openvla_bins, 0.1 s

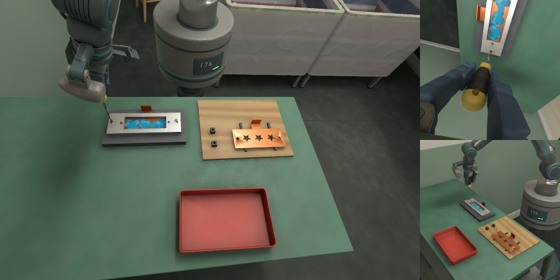R -276 -114 531, -37 42 83, 0 89 -46, 29. Base. Camera 604, 11 -52 -85

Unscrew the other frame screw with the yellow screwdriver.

129 126 129 133 107 91 1 128 128 128
